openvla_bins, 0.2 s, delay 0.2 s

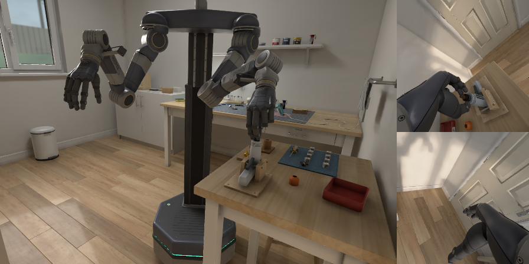R -357 -96 724, -3 96 29, -4 28 -96, 96, tips 15 -12 123, 21 106 124, 4 106 125, -13 107 122, -28 104 102. L 177 5 660, 9 98 19, 50 -21 84, 22, tips 15 -28 124, 23 -65 126, 7 -65 126, -10 -40 66, -21 -39 60. Base. Camera 335, 3 -96 -28

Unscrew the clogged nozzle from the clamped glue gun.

128 128 128 128 128 128 255 128 128 128 128 128 128 128 128 128 128 128 128 128 128 128 129 127 128 140 124 141 0 128 125 128 128 130 128 128 128 128 128 128 128 128 128 128 128 128 128
